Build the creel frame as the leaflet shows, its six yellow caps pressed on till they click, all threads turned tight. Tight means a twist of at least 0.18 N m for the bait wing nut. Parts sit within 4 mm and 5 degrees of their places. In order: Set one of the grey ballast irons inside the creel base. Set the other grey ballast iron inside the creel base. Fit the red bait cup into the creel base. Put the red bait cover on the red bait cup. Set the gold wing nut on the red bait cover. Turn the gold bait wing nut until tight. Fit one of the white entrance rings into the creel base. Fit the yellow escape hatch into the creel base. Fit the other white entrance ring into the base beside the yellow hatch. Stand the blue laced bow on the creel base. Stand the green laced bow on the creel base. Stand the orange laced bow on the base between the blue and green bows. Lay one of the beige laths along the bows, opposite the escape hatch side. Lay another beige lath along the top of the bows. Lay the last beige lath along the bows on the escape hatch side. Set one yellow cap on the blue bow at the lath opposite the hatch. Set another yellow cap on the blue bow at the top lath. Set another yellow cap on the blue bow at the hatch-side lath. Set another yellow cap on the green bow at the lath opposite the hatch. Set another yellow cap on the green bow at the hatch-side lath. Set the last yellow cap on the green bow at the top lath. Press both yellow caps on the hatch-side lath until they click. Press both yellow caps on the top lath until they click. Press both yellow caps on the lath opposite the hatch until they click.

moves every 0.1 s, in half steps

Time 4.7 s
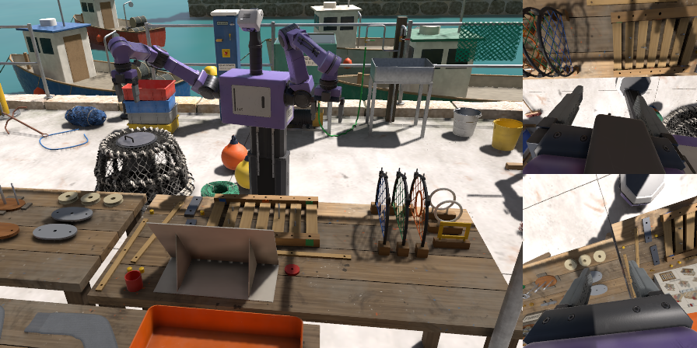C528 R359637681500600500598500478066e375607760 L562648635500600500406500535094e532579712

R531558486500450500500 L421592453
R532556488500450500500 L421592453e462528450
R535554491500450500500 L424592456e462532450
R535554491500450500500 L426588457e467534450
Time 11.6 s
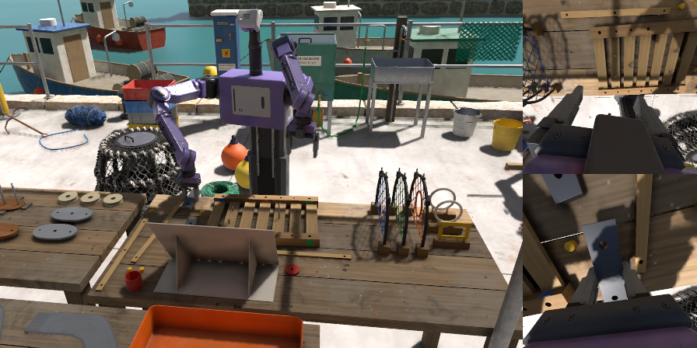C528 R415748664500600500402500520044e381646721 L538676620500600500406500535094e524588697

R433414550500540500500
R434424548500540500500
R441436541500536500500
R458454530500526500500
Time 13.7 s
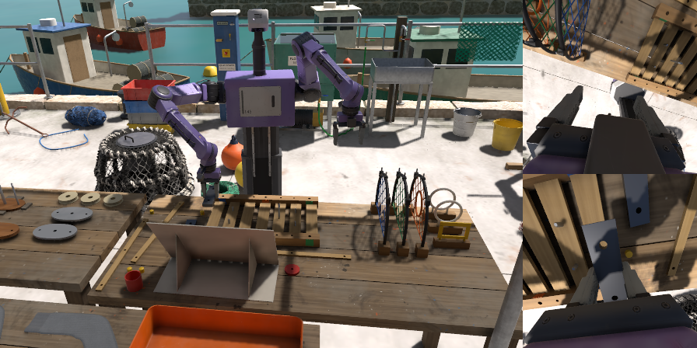C528 R446735643500600500400500507044e391637691 L591676647500600500400500495094e549588712

R502494502 B500500577
B500500571
R500494502 B500500562
B500500551
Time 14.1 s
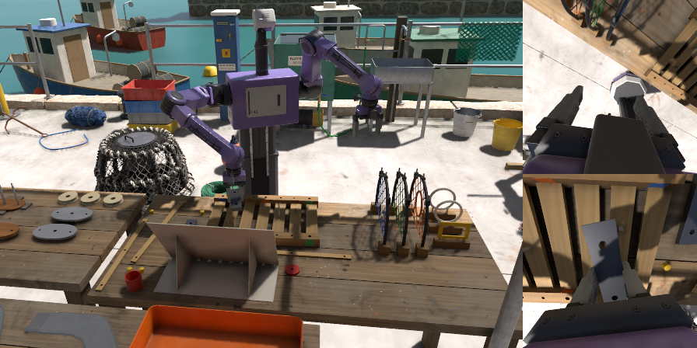C528 R472735635500600500401500486044e409637671 L613676668500600500403500475094e559588723

R498494501 B500500540
L498498499 B500500527
R496494501 B500500514
L496498499500502500500
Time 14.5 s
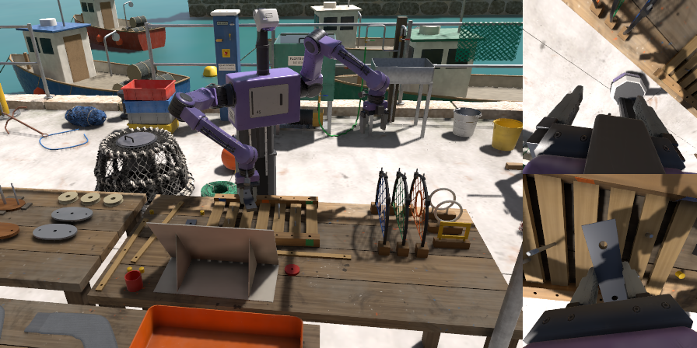C528 R483735633500600500402500478044e417637663 L621676679500600500406500467094e562588729

hold
R497494501
hold
hold
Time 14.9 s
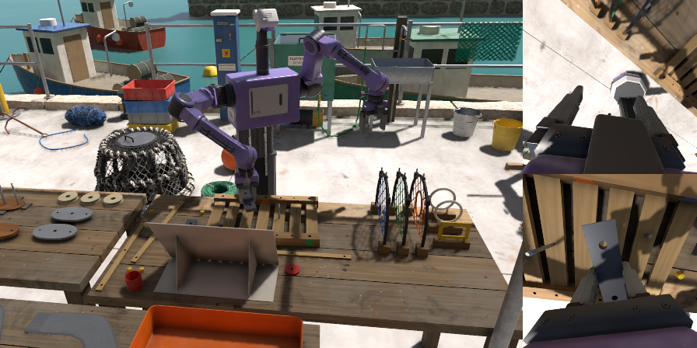C528 R482735633500600500402500478044e417636664 L621675678500600500405500468094e562588729

L501500503
hold
hold
R477500500500512500500
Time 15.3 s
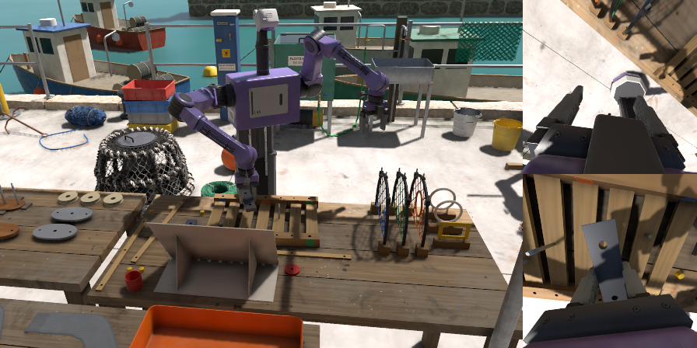C528 R482735633500600500402500478044e417636664 L621676678500600500405500468094e562588729

R454504499500522500500
R431510498500532500500
R423512497500536500500
R423518497500538500500
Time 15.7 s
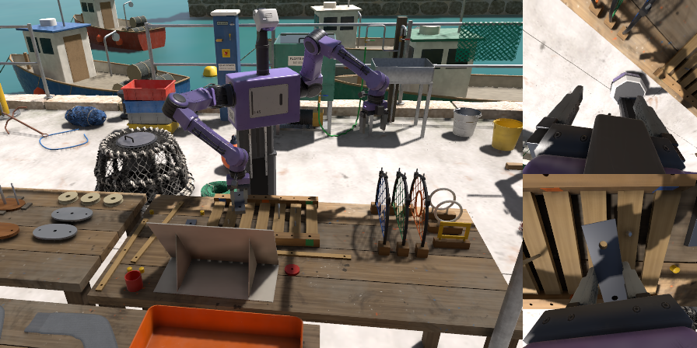C528 R472737632500600500400500495044e410638667 L621676678500600500405500468094e562588729

R429522497500536500500
R448530499500526500500
R468532500
R487524502499506502500
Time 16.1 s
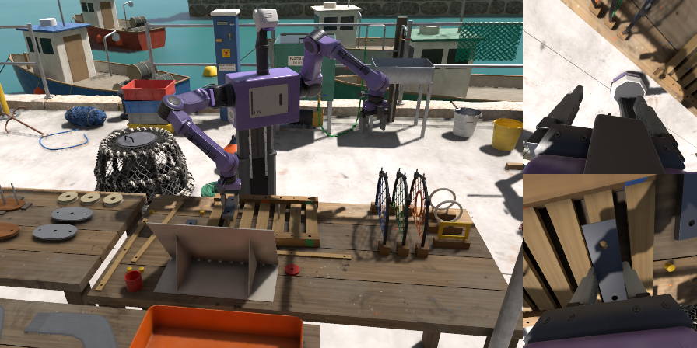C528 R463743632500600500400500510044e404640670 L621675678500600500405500468094e562588729

hold
R500500500
hold
hold
hold
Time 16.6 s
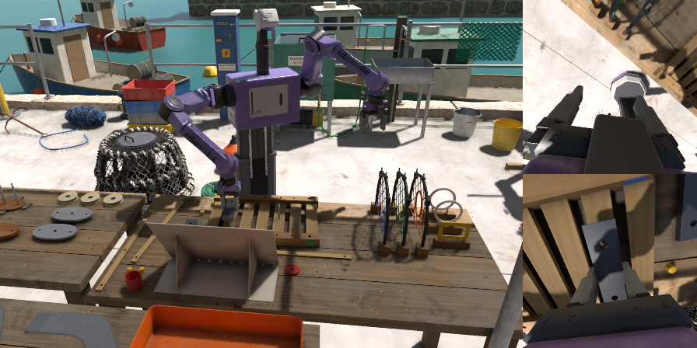C528 R463744632500600500401500510044e405641669 L621675678500600500405500468094e562588729

hold
hold
R501492503
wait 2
R501494503
hold
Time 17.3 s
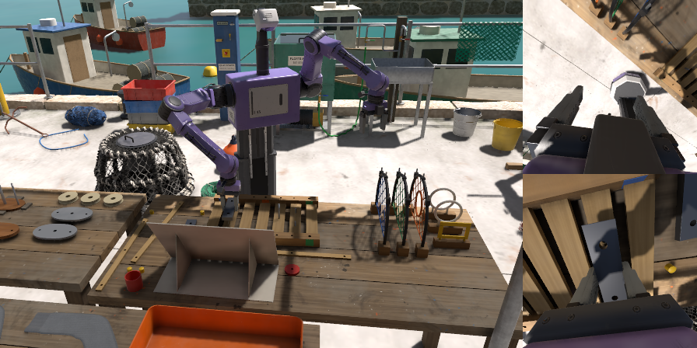C528 R463744632500600500401500510044e405641669 L621676678500600500405500468094e562588729

hold
R502500501501500498500
R502506501
R502518501
R502526501
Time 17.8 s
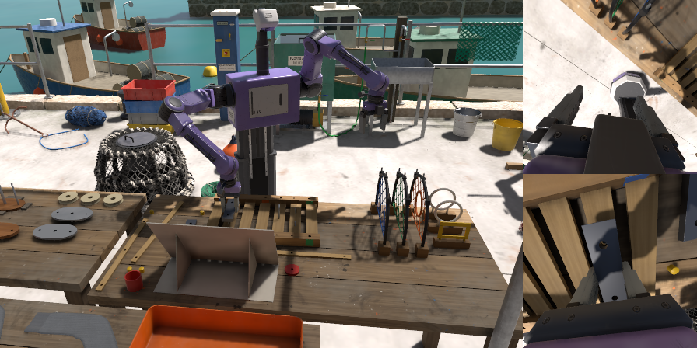C528 R463746632501600500401501510044e405642669 L621675678500600500405500468094e562588729

R502532501
R500530500
R502524501
R499514502
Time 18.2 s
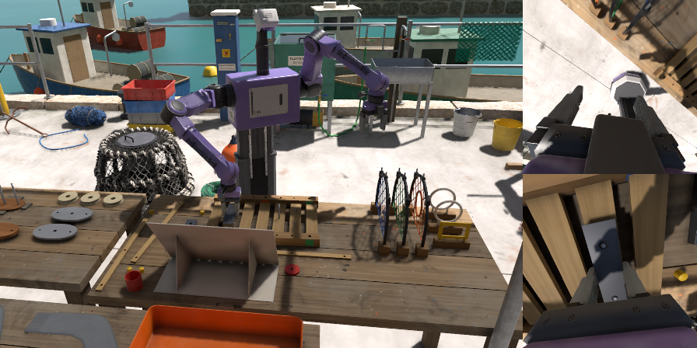C528 R463752632501600500401501510044e408645668 L621676678500600500405500468094e562588729

hold
hold
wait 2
R502502501500500500516
hold
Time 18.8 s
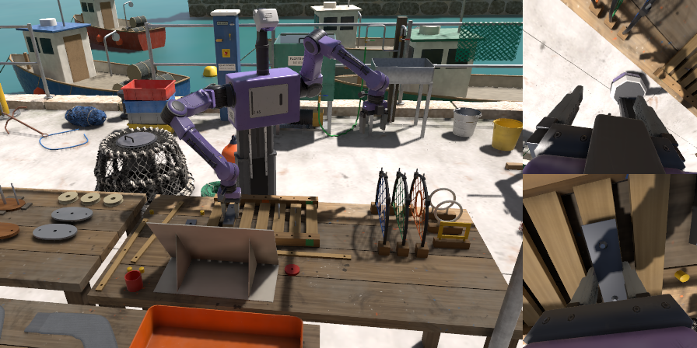C528 R463753632500600500401500510046e408645667 L621676678500600500405500468094e562588729

hold
hold
R496484499
R489454496
